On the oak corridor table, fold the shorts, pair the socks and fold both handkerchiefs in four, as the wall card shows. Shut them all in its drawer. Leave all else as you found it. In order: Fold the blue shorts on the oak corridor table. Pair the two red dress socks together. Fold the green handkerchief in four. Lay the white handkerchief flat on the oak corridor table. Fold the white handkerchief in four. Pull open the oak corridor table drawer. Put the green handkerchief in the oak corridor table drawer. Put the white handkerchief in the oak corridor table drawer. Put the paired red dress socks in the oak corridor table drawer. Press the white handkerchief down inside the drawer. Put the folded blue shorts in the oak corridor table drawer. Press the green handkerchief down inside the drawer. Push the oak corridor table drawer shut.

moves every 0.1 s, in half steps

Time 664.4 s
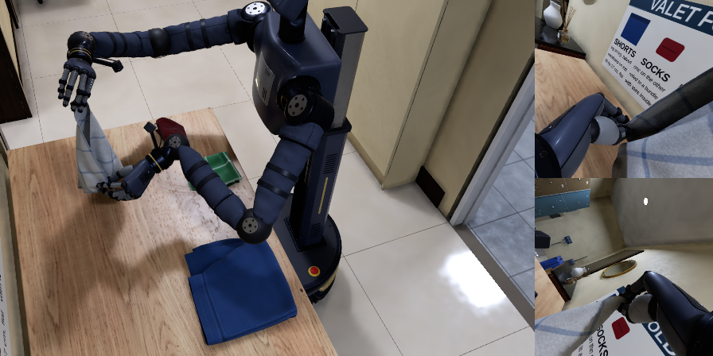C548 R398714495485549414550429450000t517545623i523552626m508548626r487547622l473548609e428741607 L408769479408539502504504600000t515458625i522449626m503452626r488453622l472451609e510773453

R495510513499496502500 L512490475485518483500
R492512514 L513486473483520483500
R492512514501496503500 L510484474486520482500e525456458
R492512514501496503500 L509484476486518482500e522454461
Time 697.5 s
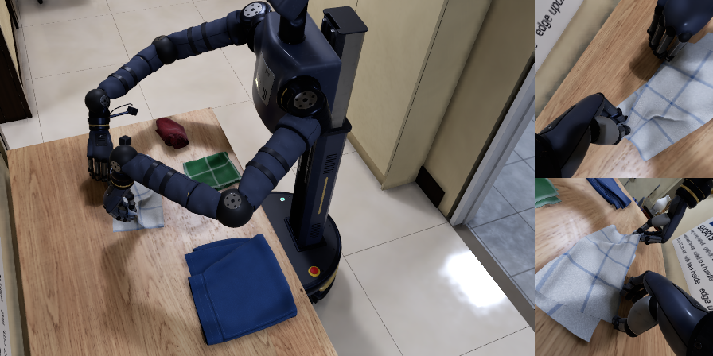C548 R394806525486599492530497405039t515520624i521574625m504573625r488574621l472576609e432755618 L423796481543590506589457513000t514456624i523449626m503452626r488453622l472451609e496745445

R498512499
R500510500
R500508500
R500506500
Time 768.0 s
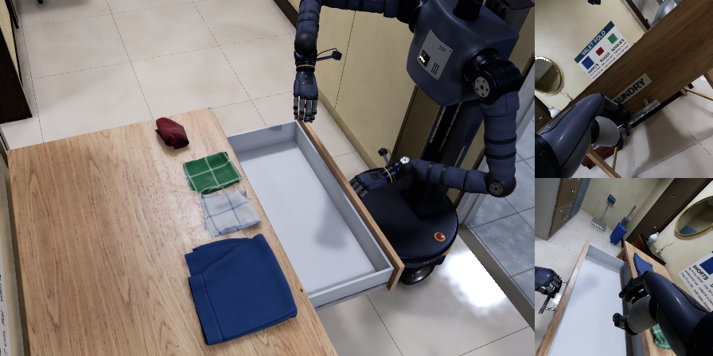C548 R552774567502598479505479402030t515524624i521569626m504570625r488569621l472572609e560728679 L596848546448582477576557529000t517458623i527444626m505446626r488441622l474444609e705796523

L505496507t500493497i496505498m500502499r500502500l499501500
L499496502t499501500i499499500m500499500r500499500l499500500e494500495
L494496499t500502500i501498500m500498500r501498499l500498500
Lt500503500i501497500m500497500r501497499
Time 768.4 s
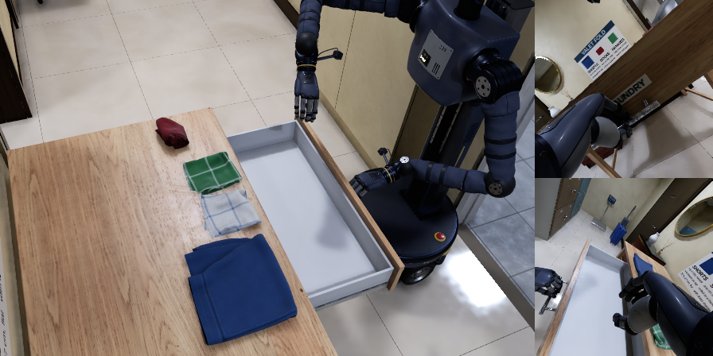C548 R552773567501598479505479402030t515524624i521569626m504570625r488569621l472572609e560728678 L596848546448582477576557530002t516461624i525443626m505444626r488440622l473443610e704796522

L496498498t500503500i501496500m500496500r500495500l501498500
Lt500512500i499490500m500489500r500491500l500491500
Lt499519500i499487500m500489499r500487500l498485500
Lt499515500i498490499m499488499r500492500l499487500
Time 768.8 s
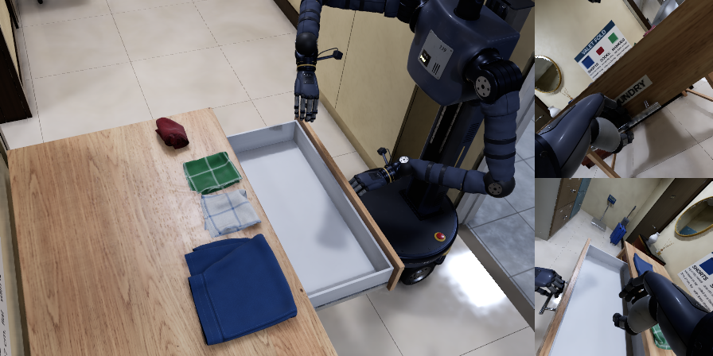C548 R552773567501598479505479402030t515524624i521569626m504570625r488569621l472572609e560728679 L595848546447582477576557530024t516472624i524433626m505434626r488431622l473433610e704796522

Lt499507500i497495499l500492499
Ll500497499
Lt500499500
Lm500496501
hold
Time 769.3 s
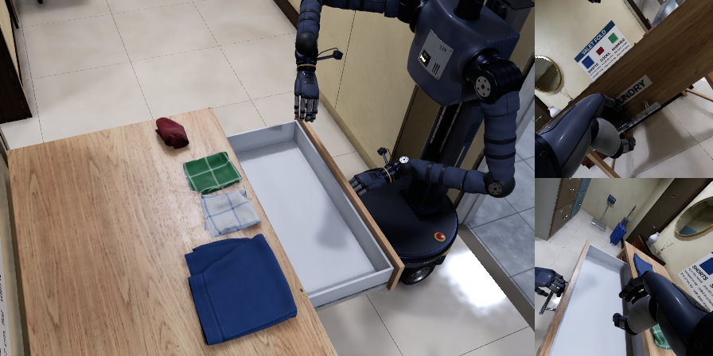C548 R552773567501598479505479402030t515524624i521569626m504570625r488569621l472572609e560728679 L595848546447582477576557530035t515479624i521428625m504430625r488427622l472425609e704796522

L502498501m500495501
L513486506
L523470511m500495501
L526454510501502498500m500499500
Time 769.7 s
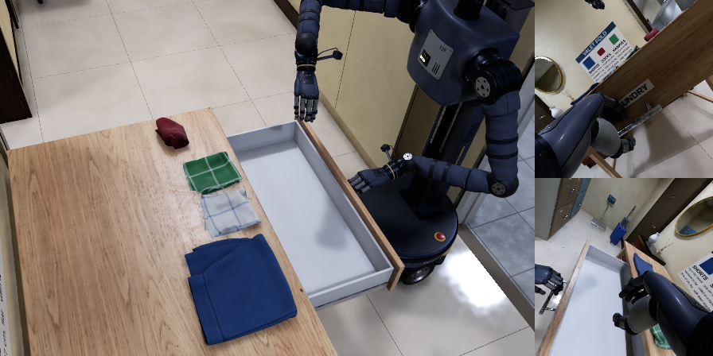C548 R552773567501598479505479402030t515524624i521569626m504570625r488569621l472572609e560728679 L599843548447582477576557530037t515479624i521428625m504425626r488427622l472425609e706795522

L522440506503504495500m500502500
L512432497505506489500e509476464
L504426491505508485500e497472452
L501424485506510483500e490468444
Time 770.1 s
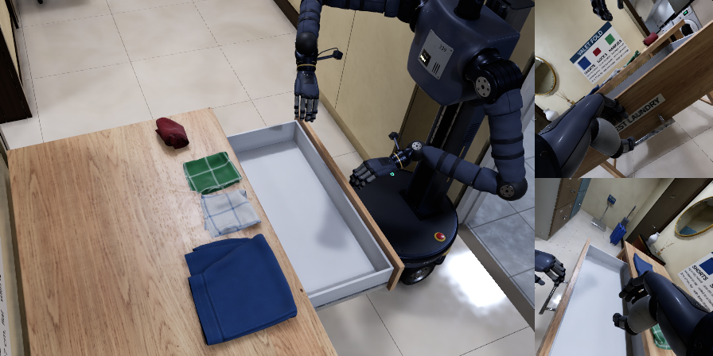C548 R552773567501598479505479402030t515524624i521569626m504570625r488569621l472572609e560728679 L601828547454587483582549528036t515479624i521428625m504427626r488427622l472425609e709791514

L502424481506512483500e486466442
L502424481508512484500e480464441
L502428483508510484500e473464445
L494434484504508487500
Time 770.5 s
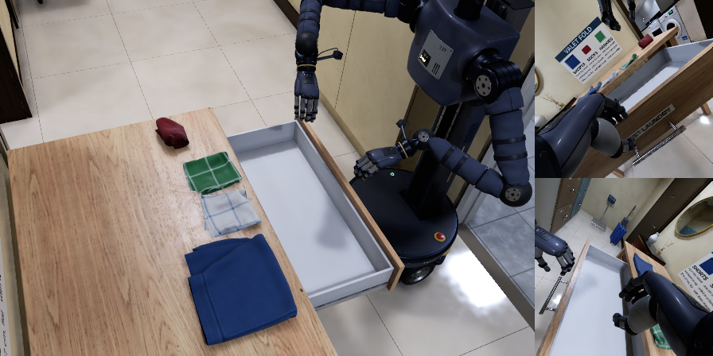C548 R552773567501598479505479402030t515524624i521569626m504570625r488569621l472572609e560728679 L602813543463593490590538523036t515479624i521428625m504427626r488427622l472425609e705783502

L486440482503504490500
L475444479502502492500
L463446475502502492500
L450448469502502492500
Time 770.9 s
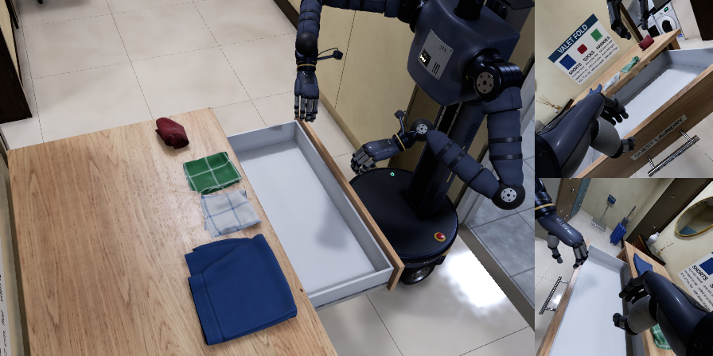C548 R552773567501598479505479402030t515524624i521569626m504570625r488569621l472572609e560728679 L596801538469595492592532522036t515479624i521428625m504427626r488427622l472425609e696780496

L442450467502502492500
L443456470502502492500
L449464473503502495500e445484484
L460474478502502496500e459484489
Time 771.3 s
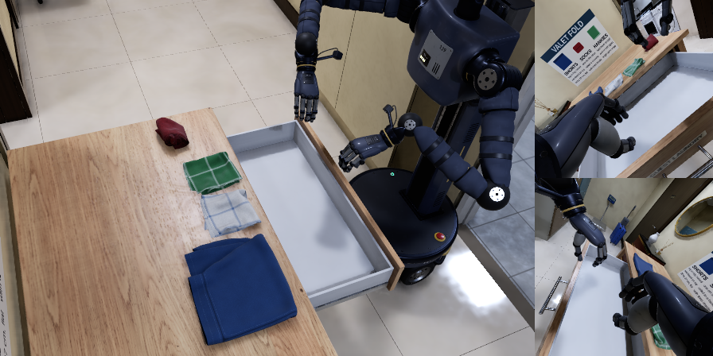C548 R552773567501598479505479402030t515524624i521569626m504570625r488569621l472572609e560728679 L584793532474596494594527521036t515479624i521428625m504427626r488427622l472425609e682777493

L472482484e472490493
L486492493501500498500
L495498497
hold
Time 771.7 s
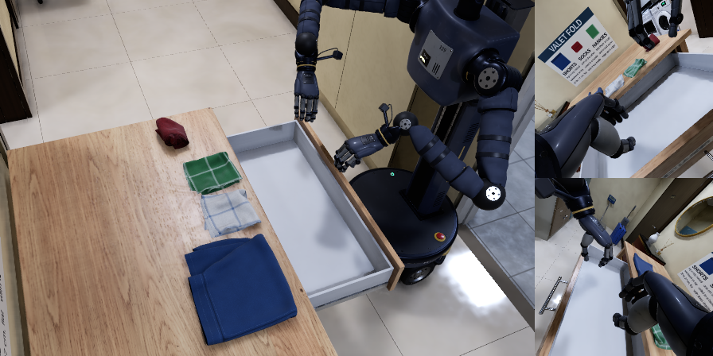C548 R552773567501598479505479402030t515524624i521569626m504570625r488569621l472572609e560728679 L581791531475597495594525521036t515479624i521428625m504427626r488427622l472425609e678776492

hold
B501500500
B509500500
B523500500
B539500500
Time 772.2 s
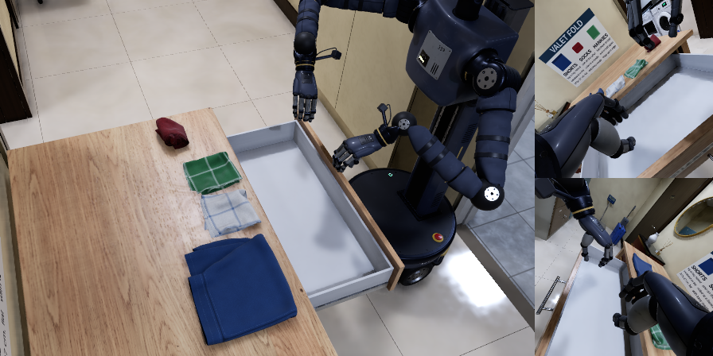C548 R549772566501598479505479402030t515524624i521569626m504570625r488569621l472572609e556728677 L579790530474597494594526521036t515479624i521428625m504427626r488427622l472425609e674776490

B550500500
B554500500
B551500500
B543500500
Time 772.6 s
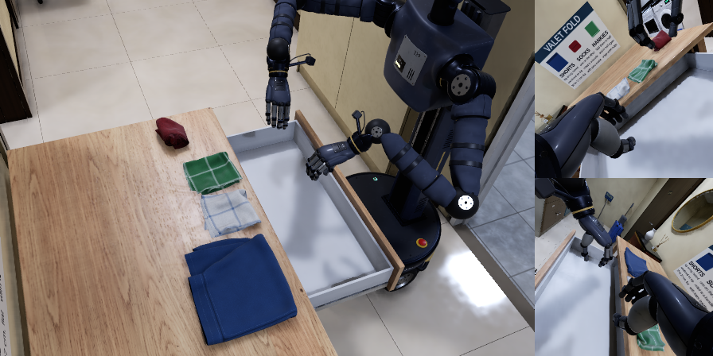C548 R527774557502598480505479402030t515524624i521569626m504570625r488569621l472572609e537728669 L557792521475597495595525521036t515479624i521428625m504427626r488427622l472425609e654776482

B529500500
B513500500
hold
hold
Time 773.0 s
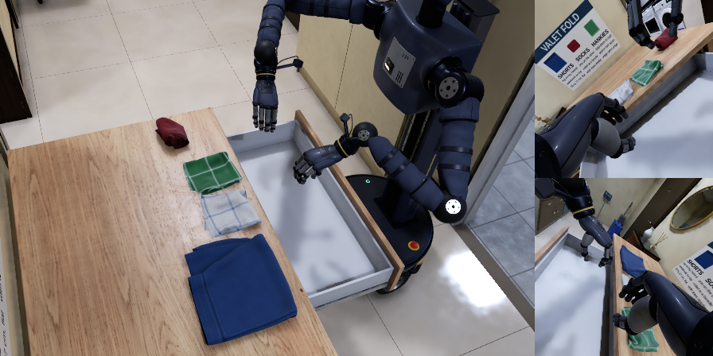C548 R521774554502598480505479402030t515524624i521569626m504570625r488569621l472572609e529728666 L550791518475597495595525521036t515479624i521428625m504427626r488427622l472425609e647776479

hold
hold
hold
hold
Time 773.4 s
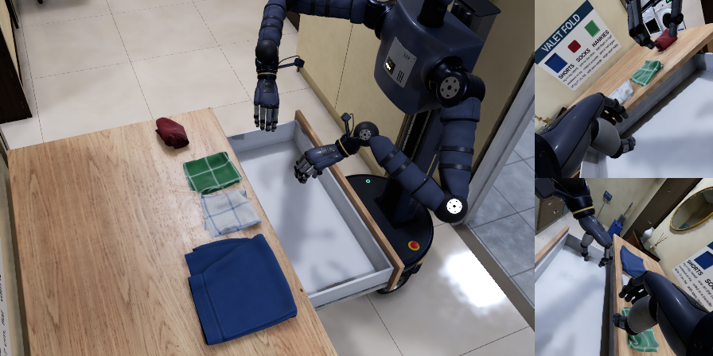C548 R521774554501598479505479402030t515524624i521569626m504570625r488569621l472572609e530728666 L550791518475597495594525521036t515479624i521428625m504427626r488427622l472425609e647776479

hold
hold
hold
R487504509498504499500 L480500490500498500500t500505500i500495500m500496500r500495500l500495500
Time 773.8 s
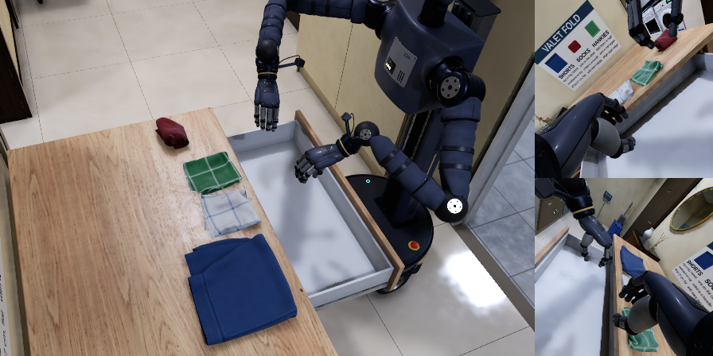C548 R521773554501598479505479402030t515524624i521569626m504570625r488569621l472572609e530728666 L551791518475597495594526521036t515479624i521428625m504427626r488427622l472425609e647776479

R477506520497506501500 L460500481499496502500t500513500i500487500m500487500r500488500l500487500
R464508529497508501500 L444498473499494502500t500521500i500479500m500480500r500485501l501485500
R457508534496512500500 L433500468498492504500m500483499r500485500l500485498
R454510535496512500500 L430500466498492504500r500489499
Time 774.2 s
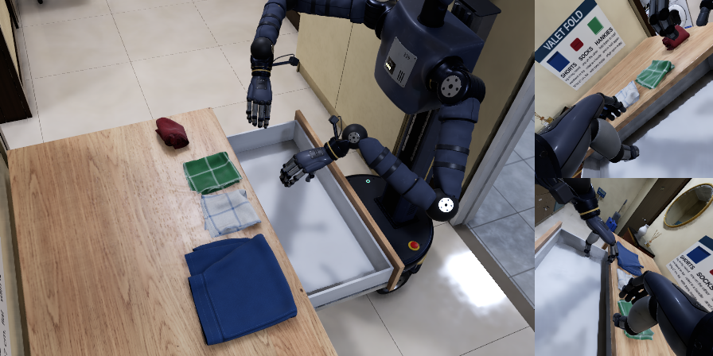C548 R514775559500597477499477403030t515524624i521569626m504570625r488569621l472572609e531730671 L539791512474596493593527525074t515497624i522408625m504409626r488412623l473408608e640777481

R453512537496512500500 L433500465498492504500m500497500
R453510537495512502500 L433498468500492504500
R453512537495512502500e512506530 L435502468500492504500
R453510537496514500500e510504525 L438512472498490504500
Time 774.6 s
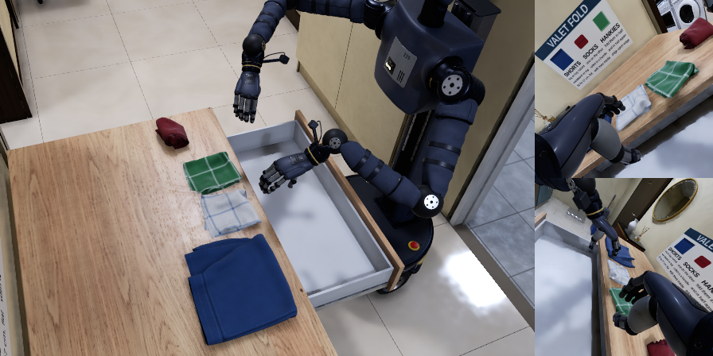C548 R504777567497596473490473404030t515524624i521569626m504570625r488569621l472572609e534732677 L525791505473596491591529530080t515501624i522406625m504406625r488405621l473406607e630777484

R453510537496514500500e512506526 L442524474498490504500
R457510534496512500500e510508520 L447536476499492502500
R463508531495510502500 L455538478499494502500
R472506522497506501500 L467534486499496502500
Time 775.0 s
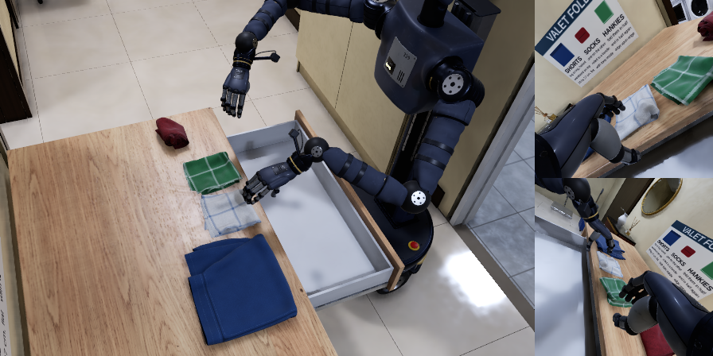C548 R495779574494595470482470406030t515524624i521569626m504570625r488569621l472572609e536734682 L513798500472596489589530535080t515501624i522406625m504406625r488405621l473406607e623778488

R480506517498504499500 L478524491499496502500
R489502508 L491514496
R496500503499502502500 L498504499
L500500500499500502500
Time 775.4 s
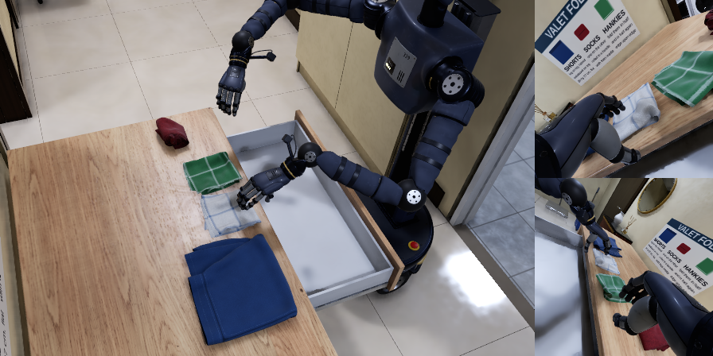C548 R492780577493595469480469407030t515524624i521569626m504570625r488569621l472572609e536735683 L510802499472595488588530536080t515501624i522406625m504406625r488405621l473406607e622779490

hold
hold
L500504500
L499510502
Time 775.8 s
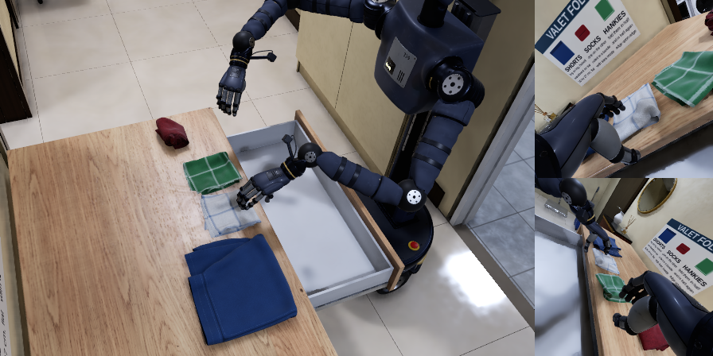C548 R492780577493595470480469407030t515524624i521569626m504570625r488569621l472572609e536735683 L510802499471595488588531536080t515501624i522406625m504406625r488405621l473406607e622779490

L498516504
L496520503499500502500e502502501
L497520501
L498520499
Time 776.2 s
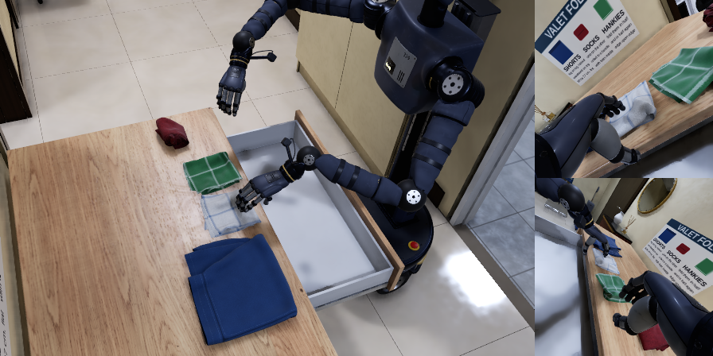C548 R492780577493595470480469407030t515524624i521569626m504570625r488569621l472572609e536735683 L509806499471595488588532536080t515501624i522406625m504406625r488405621l473406607e622780491

L499520502
L499520502499500502500
L500518500
L500516500
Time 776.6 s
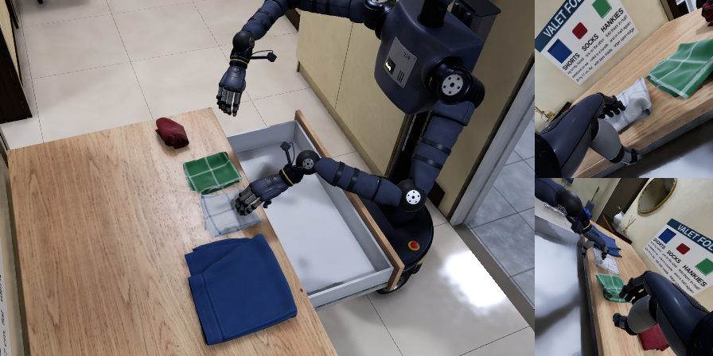C548 R492780577493595470480469407030t515524624i521569626m504570625r488569621l472572609e536735683 L509810499470595487587532536080t515501624i522406625m504406625r488405621l473406607e623782492

L500512500
L500508500
L500504500
hold
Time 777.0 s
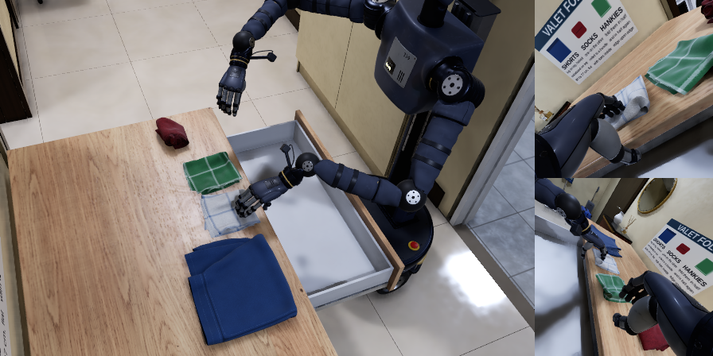C548 R492780577493595470480469407030t515524624i521569626m504570625r488569621l472572609e536735683 L509812499470595487587533536080t515501624i522406625m504406625r488405621l473406607e623782493

hold
hold
L504502502498500504500
L509504504496500507500
L513504504497500510500
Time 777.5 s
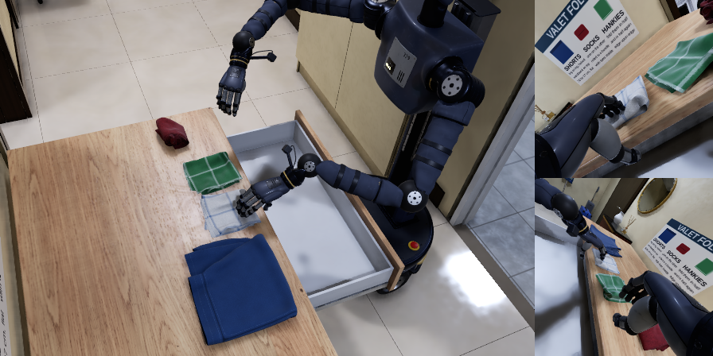C548 R492780577493595470480469407030t515524624i521569626m504570625r488569621l472572609e536735683 L510812500467593486586536536080t515501624i522406625m504405625r488405621l473406607e624783493

L517506506496500513500
L517508506493500514500
L518508509493500514500
L521508508494500517500
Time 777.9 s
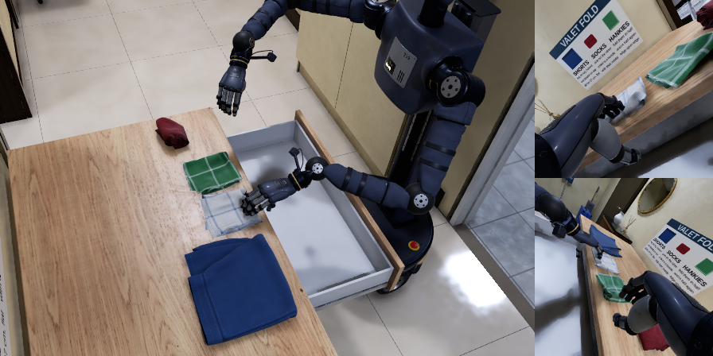C548 R492780577493595470480469407030t515524624i521569626m504570625r488569621l472572609e536735683 L514814501457589482582547534080t515501624i522406625m504406626r488405621l473406607e631787495

L522508509493500519500
L521508508491500518500
L518508509492500516500
L518510509494500517500
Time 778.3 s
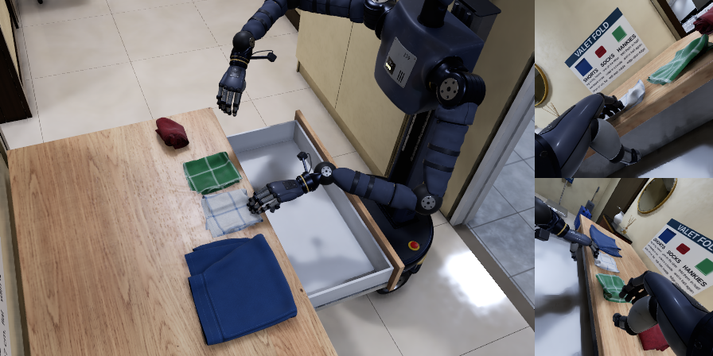C548 R492780577493595470480469407030t515524624i521569626m504570625r488569621l472572609e536735683 L518815503446581477575559531080t515501624i522406625m504406626r488405621l473406607e639792498

L520510510494500517500e533518523
L518508509494500517500e531518524
L516506508494500517500e527518527
L515508505493500514500
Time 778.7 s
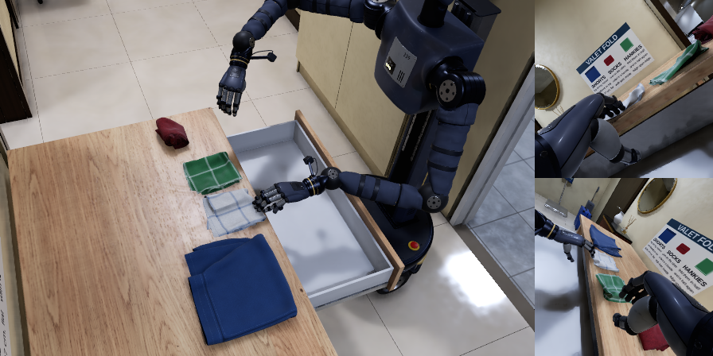C548 R492780577493595470480469407030t515524624i521569626m504570625r488569621l472572609e536735683 L521816504436573474567569528080t515501624i522406625m504406626r488405621l473406607e646796504

L513506504494500513500
L509506504495500511500
L507504504496498507500
L504502502498498504500
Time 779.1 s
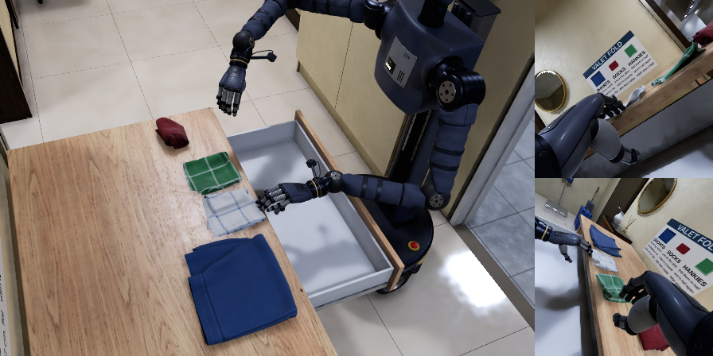C548 R492780577493595470480469407030t515524624i521569626m504570625r488569621l472572609e536735683 L523817505432567471562574526080t515501624i522406625m504406626r488405621l473406607e650799508

L502500501499500502500
hold
hold
L496498498502500496500
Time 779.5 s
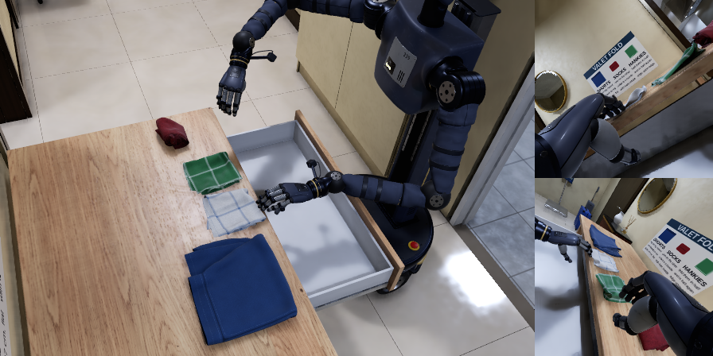C548 R492780577493595470480469407030t515524624i521569626m504570625r488569621l472572609e536735683 L523817505432567471562574525080t515501624i522406625m504406626r488405621l473406607e650799509

L493496496504500493500
L489494495504500491500
L487494494505500489500
L484494492507500486500
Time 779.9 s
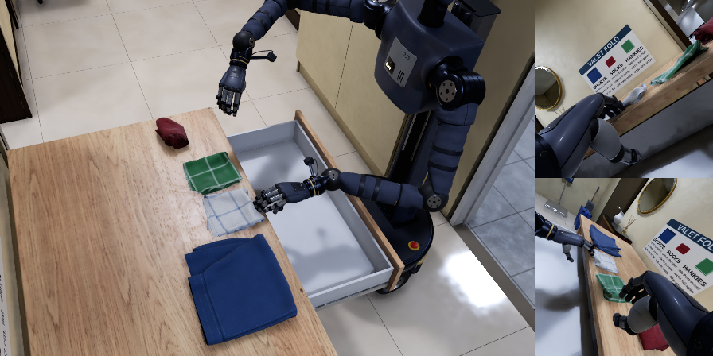C548 R492780577493595470480469407030t515524624i521569626m504570625r488569621l472572609e536735683 L520816504437573474567568528080t515501624i522406625m504406626r488405621l473406607e647797505

L484492492506500483500
L483492494507500481500
L481492493507500481500
L480490490509500482500
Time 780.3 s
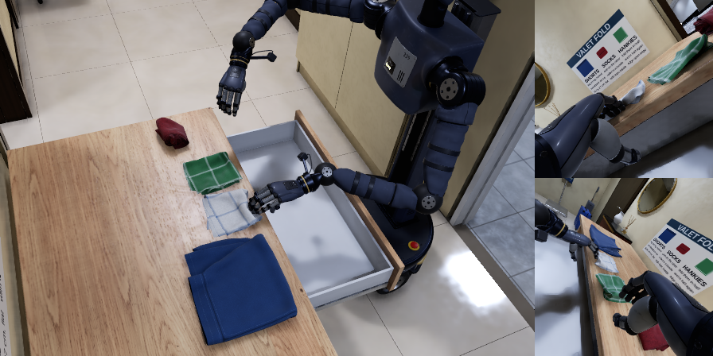C548 R492780577493595470480469407030t515524624i521569626m504570625r488569621l472572609e536735683 L517815503447582478576557531080t515501624i522406625m504406626r488405621l473406607e640793500

L479490492508500484500
L479490492506500483500
L479492492506502483500
L480492490508500484500
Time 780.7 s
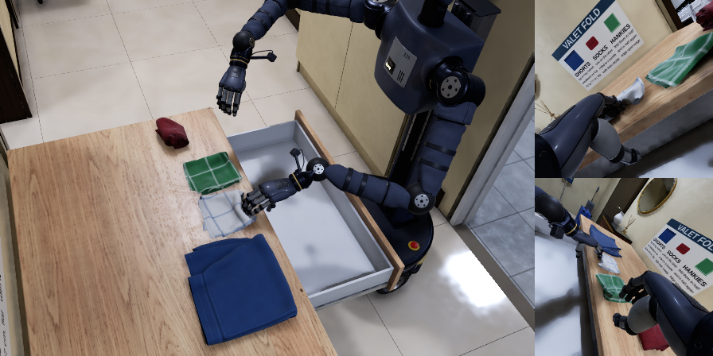C548 R492780577493595470480469407030t515524624i521569626m504570625r488569621l472572609e536735683 L513814501458589482582546534080t515501624i522406625m504406626r488405621l473406607e632788496

L482492491508500484500
L483492494507500486500
L486492493504500487500
L487494494503500488500
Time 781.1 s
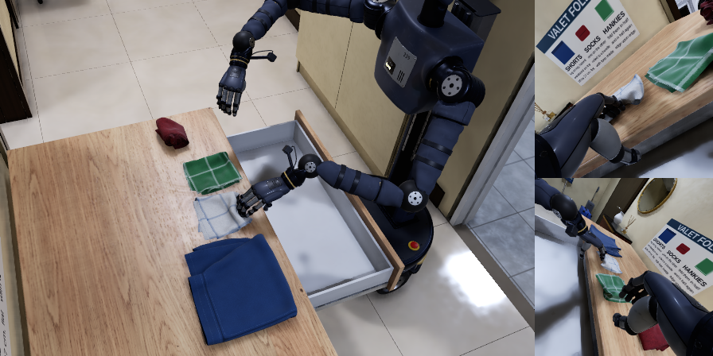C548 R492780577493595470480469407030t515524624i521569626m504570625r488569621l472572609e536735683 L510812500468594486586535536080t515501624i521406625m504406626r488405621l473406607e625784494

L490494497504500493500
L494496499
L498498499501500498500
hold
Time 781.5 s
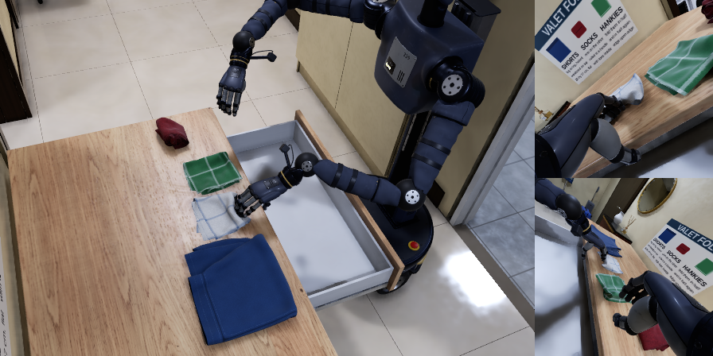C548 R492780577493595470480469407030t515524624i521569626m504570625r488569621l472572609e536735683 L509812499470595488587532536080t515501624i521406625m504406626r488405621l473406607e623783494

hold
L506502501498500504500
L512504503496500507500
L517506506497500512500
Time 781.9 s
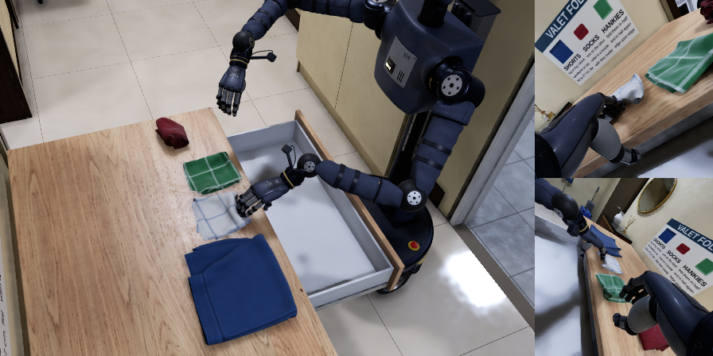C548 R492780577493595470480469407030t515524624i521569626m504570625r488569621l472572609e536735683 L510812500467593486586536536080t515501624i522406625m504406626r488405621l473406607e624784494

L521506508496500513500e533514501
L524508510494500513500e535514501
L523506511494500513500e533516505
L522502511496500509500
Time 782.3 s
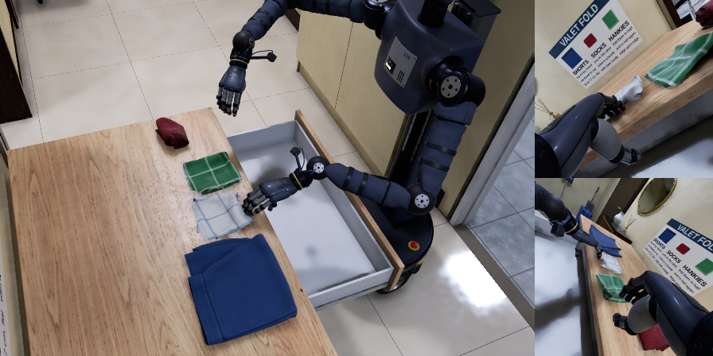C548 R492780577493595470480469407030t515524624i521569626m504570625r488569621l472572609e536735683 L515813502458589482582545534080t515501624i522406625m504406626r488405621l473406607e632787494

L521494508497500505500
L519482507
L516470508502500496500
L514458507504500493500
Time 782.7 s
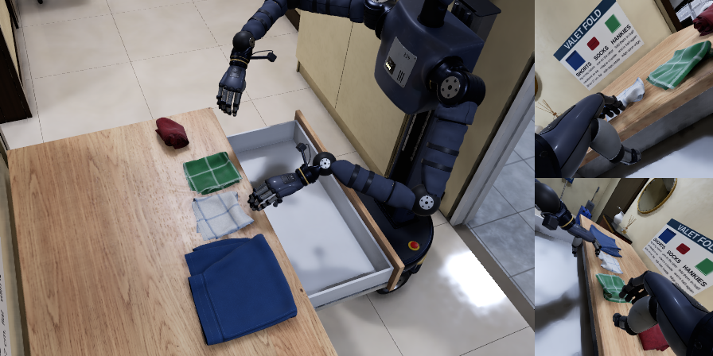C548 R492780577493595470480469407030t515524624i521569626m504570625r488569621l472572609e536735683 L519809503458589483582545534080t515501624i522406625m504406626r488405621l473406607e635787493

L513450504504500493500
L510454503504500493500
L505462503503500495500
L504478502
